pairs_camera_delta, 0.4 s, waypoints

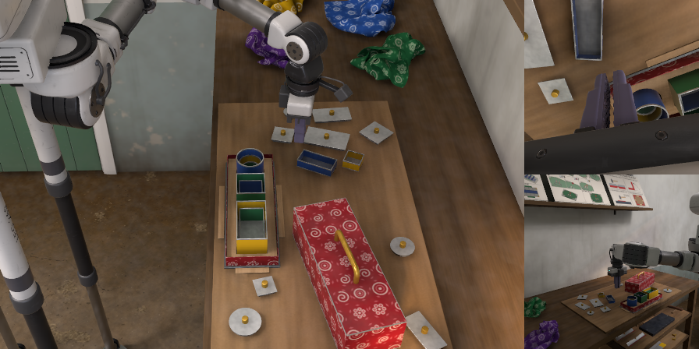R 79 -83 1415, -1 73 69, -16 68 -72, 6. Base. Camera 1037, 0 -72 -69

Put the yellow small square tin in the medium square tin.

position x=+115 y=-9 z=+22 rotation rx=+0.0 ry=+8.6 rz=+7.9 grip=+2 | base forward=+0 left=+0 turn_left=+0.0
